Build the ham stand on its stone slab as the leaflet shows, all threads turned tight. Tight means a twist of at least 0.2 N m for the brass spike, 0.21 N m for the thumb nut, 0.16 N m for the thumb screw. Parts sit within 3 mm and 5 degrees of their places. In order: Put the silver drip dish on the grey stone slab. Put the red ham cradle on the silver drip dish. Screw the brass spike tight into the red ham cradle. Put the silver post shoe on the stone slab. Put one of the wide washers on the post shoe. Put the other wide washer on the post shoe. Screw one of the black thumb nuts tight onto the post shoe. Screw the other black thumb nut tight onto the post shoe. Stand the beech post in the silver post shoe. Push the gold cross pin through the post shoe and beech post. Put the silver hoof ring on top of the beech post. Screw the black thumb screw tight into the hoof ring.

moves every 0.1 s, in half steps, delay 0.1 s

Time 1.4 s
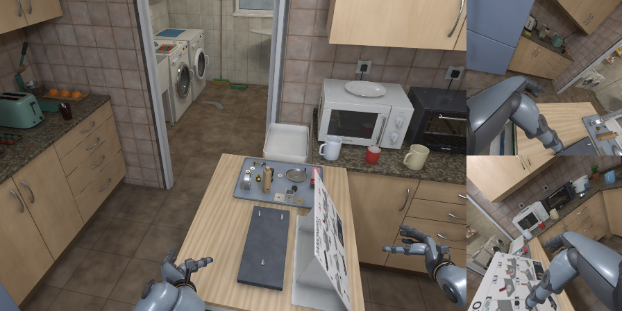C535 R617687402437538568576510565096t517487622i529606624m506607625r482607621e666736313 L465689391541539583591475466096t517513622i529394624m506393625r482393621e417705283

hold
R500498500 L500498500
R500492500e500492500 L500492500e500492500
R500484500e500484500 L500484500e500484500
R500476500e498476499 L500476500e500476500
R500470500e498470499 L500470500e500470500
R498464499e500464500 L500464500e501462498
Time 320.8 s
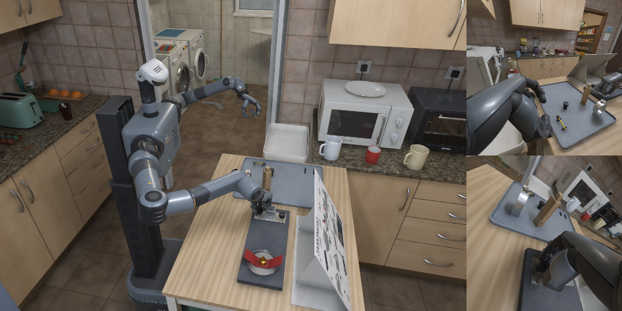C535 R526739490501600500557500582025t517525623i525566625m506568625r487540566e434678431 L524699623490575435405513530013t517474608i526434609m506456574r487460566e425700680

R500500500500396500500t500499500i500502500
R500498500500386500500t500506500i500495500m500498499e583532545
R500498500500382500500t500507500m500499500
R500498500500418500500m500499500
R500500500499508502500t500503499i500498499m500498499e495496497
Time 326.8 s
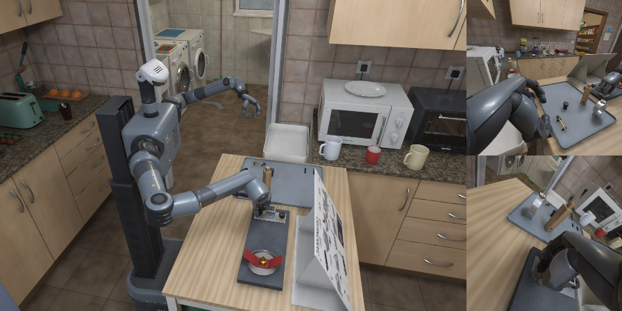C535 R526740490500600500529500596029t517523624i525568625m506569625r487541566e438681432 L524699622490576435405513530013t517474608i526434609m506456574r487460566e425700680

R499498502500384500500t500508500i499494500m500499500
R502498501500404500500t500506500
R502500501500488500500t500500499i500500499m500499500
R500500500497572500500t501513496i500494498m500493497r500500499e443482460
R496500499497610500500t502526491i499489496m500487495r500500497
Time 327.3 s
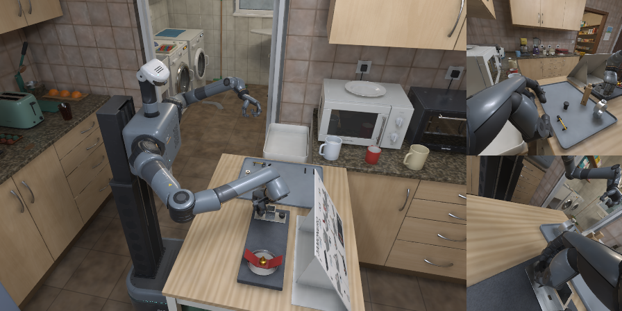C535 R526740490500600500474500597023t517526624i525564624m506568625r487541566e454687441 L525700623490575435405513530013t517474608i526434609m506456574r487460566e425700680

R497498500498614499500t502521494i499490497m500491497r500500498
R499498502501606498500t502504499i500497499m500499500r500500501
R500500503501594498500t502496501i500501500m500502501
R499500502501556498500t501495501i500502500m500503501e468474487
R498500499501488498500t501496500i500502500m500504500
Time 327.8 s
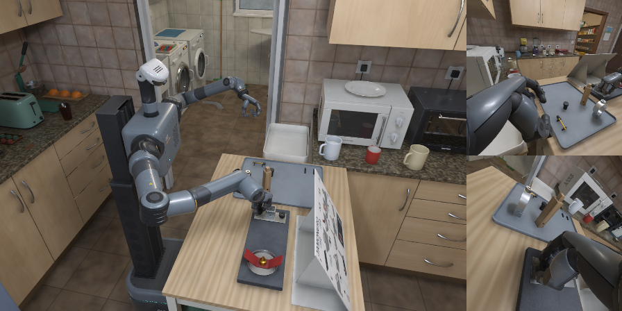C535 R526740491500600500562500578023t517527624i525565624m506567625r487541566e435679431 L524699623490575435405513530013t517474608i526434609m506456574r487460566e425700680

R500500497500434500500t500497500i500502500m500503500
R501500498500406500500m500502500
R501500498500392500500t500502500i500499500m500499500
R501498498500384500500t500506500i500496500m500495500
R502498501500384500500i500496500e591520561
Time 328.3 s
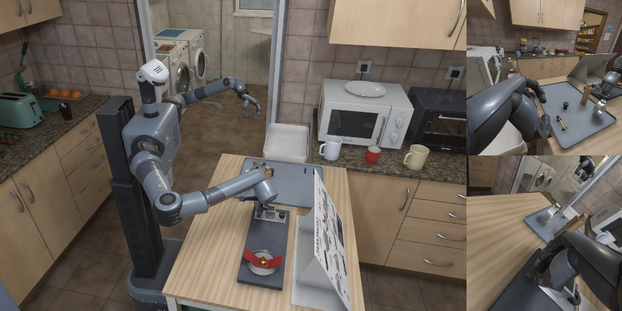C535 R526740490501600500496500600027t517525624i525567624m506570625r487541566e445684435 L524699622490576435405513530013t517474608i526434609m506456574r487460566e425700680

R502500501499450502500t500505500i500497500m500494500
R499500502499544502500t500507498i500497499m500496498
R497500500497602500500t501521493i499491497m500492496r500500498
R496500499500616500500t502527490i499488496m500489495r500500497e410466447
R497500500501600498500t502511498i500495499m500495499r500500499
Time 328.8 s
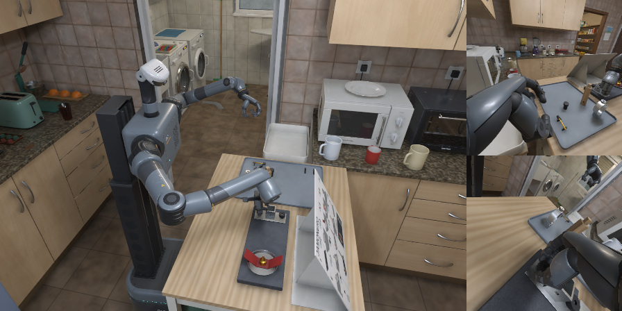C535 R526740490500600499508501600019t516529623i525564624m506566624r487541565e447685437 L524699622490576435405513530013t517474608i526434609m506456574r487460566e425700680

R499500502500576500500t502497501i500501500m500499500r500500502
R500498503500544500500t502496501i500501500m500500501
R500500500t502496500i500502500m500501500
Rt501497500i500503500m500502500
Rt501496500i500504500m500504499
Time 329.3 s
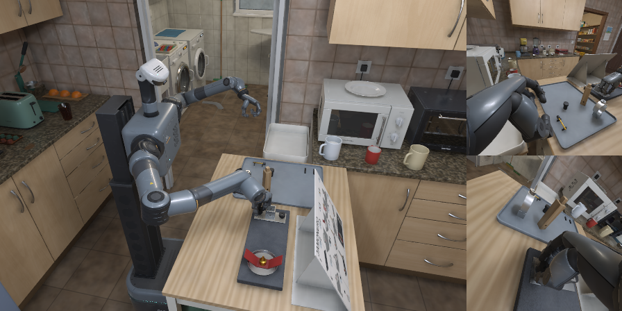C535 R526740491500600500552500585025t517525624i525566625m506567625r487541566e436679431 L524699623490576435405513530013t517474608i526434609m506456574r487460566e425700680

Rt500497500
Rt500499500i500502500m500502500
R500500500500472500500
R500500497500434500500t499501500i500501500
R501500498500410500500m500499500
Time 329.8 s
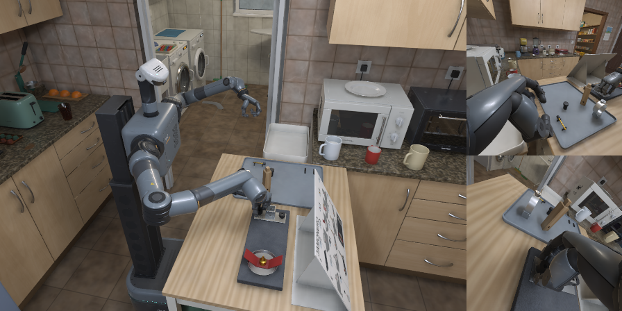C535 R526740490501600500539500592031t518523624i526569625m506571625r487541566e437680432 L524699623490576435405513530013t517474608i526434609m506456574r487460566e425700680

R502500501500404500500t499503500i500499500m500498500e573524539
R502500501500402500500t500506500i500496500m500494500
R500498500499406502500t500506500i500496500
R499498502499466502500t500505500i500495500m500494500
R499500502499550502500t500503499i500499500m500498499e461488473
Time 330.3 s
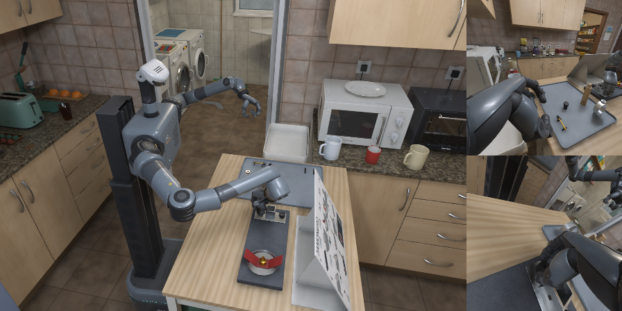C535 R526740490501600500459500591023t517527624i525566625m506566625r487541566e455686442 L525699623490576435405513529013t517474608i526434609m506456574r487460566e425700680

R496500499500602500500t501517495i500494498m500493497r500500498
R496500499500616500500t502524492i499491497m500490495r500500497
R497500500500608500500t502509498i500496499m500495498r500500499
R499500502500598500500t502497501i500501500m500500501r500500502
R500500503500578500500t502495501i500501500m500501500e457468482
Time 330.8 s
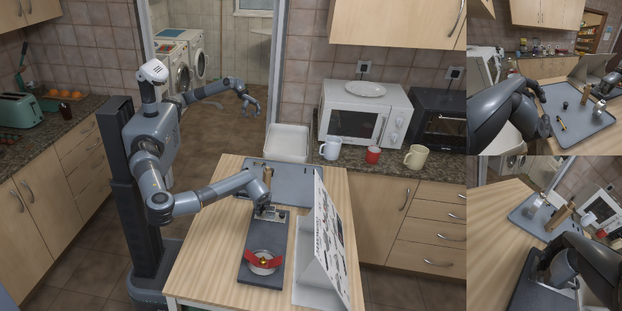C535 R526740490500600499545500589020t516529623i525565624m506566625r487541564e439681433 L524699623490576435405513530013t517474608i526434609m506456574r487460566e425700680

R499500502501516498500i500502500m500501500
R498500499501450498500t500496500i500503500m500502500e521518508
R500500497500414500500t500495500i500504500m500503500
R498500499500398500500m500503500
R500498500500386500500t500508499i500496500m500498499
